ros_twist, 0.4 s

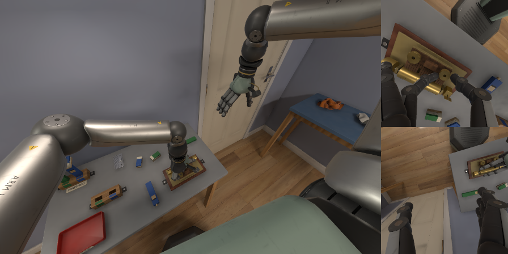R 502 -379 350, 0 0 -100, 0 100 0, 126, tips 0 -75 145, 23 74 147, 0 74 147, -23 74 147. L 418 -78 68, 0 0 -100, -63 78 0, 23, tips 0 21 145, 23 -99 132, 0 -20 147, -23 -99 132. Base. Camera 132 -30 698, 66 -24 -71, -34 -94 0

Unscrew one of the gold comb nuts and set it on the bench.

right_twist: {linear: {x: 0.000, y: 0.000, z: 0.000}, angular: {x: 0.00, y: 0.00, z: 0.00}}
right_gripper: {position: 0.126}
right_thumb: {thumb_x: 0.000, thumb_y: 0.000, thumb_z: 0.000}
right_index: {index_x: 0.000, index_y: 0.000, index_z: 0.000}
right_middle: {middle_x: 0.000, middle_y: 0.000, middle_z: 0.000}
right_ring: {ring_x: 0.000, ring_y: 0.000, ring_z: 0.000}
left_twist: {linear: {x: -0.002, y: 0.000, z: -0.002}, angular: {x: 0.00, y: 0.00, z: -1.96}}
left_gripper: {position: 0.025}
left_thumb: {thumb_x: 0.000, thumb_y: -0.005, thumb_z: -0.002}
left_index: {index_x: 0.000, index_y: -0.003, index_z: -0.004}
left_middle: {middle_x: 0.000, middle_y: 0.000, middle_z: 0.000}
left_ring: {ring_x: 0.000, ring_y: -0.006, ring_z: -0.004}
cmd_vel: {linear: {x: 0.000, y: 0.000}, angular: {z: 0.000}}
